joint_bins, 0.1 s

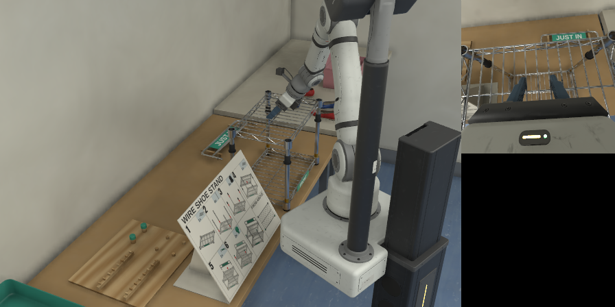R joints 32 27 117 70 33 63, 580 -188 289, 56 25 -79, 41 -91 0, 51. Torso joints 592. Base. Camera -720 1080 1196, 67 -54 -51, -65 -76 -3

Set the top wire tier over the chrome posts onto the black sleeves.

128 128 129 130 127 126 94 128 128 128 128
